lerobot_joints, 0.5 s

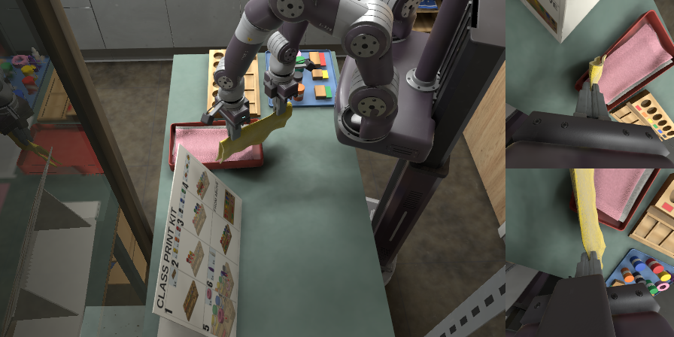R joints -49 27 25 103 1 24 -8, 303 88 171, -1 1 -100, 82 -57 -1, 4. L joints 5 17 39 100 0 25 -129, 397 218 170, -2 0 -100, 82 -57 -1, 4. Torso joints 793. Base. Camera 92 965 1120, 19 -55 -81, -95 -32 0
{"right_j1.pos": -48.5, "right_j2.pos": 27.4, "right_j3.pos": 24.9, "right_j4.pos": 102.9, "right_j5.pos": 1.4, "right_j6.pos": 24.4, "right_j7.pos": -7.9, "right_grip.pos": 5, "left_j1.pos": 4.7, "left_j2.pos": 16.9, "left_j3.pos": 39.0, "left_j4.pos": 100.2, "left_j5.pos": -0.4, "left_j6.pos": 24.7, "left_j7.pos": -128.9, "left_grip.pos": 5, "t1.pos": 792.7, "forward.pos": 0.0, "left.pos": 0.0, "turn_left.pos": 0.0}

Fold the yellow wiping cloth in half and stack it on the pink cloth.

{"right_j1.pos": -48.6, "right_j2.pos": 27.4, "right_j3.pos": 24.9, "right_j4.pos": 103.0, "right_j5.pos": 1.4, "right_j6.pos": 24.5, "right_j7.pos": -7.7, "right_grip.pos": 0, "left_j1.pos": 4.8, "left_j2.pos": 16.8, "left_j3.pos": 39.0, "left_j4.pos": 100.3, "left_j5.pos": -0.4, "left_j6.pos": 24.6, "left_j7.pos": -129.0, "left_grip.pos": 0, "t1.pos": 792.8, "forward.pos": -0.3, "left.pos": 0.0, "turn_left.pos": 0.0}
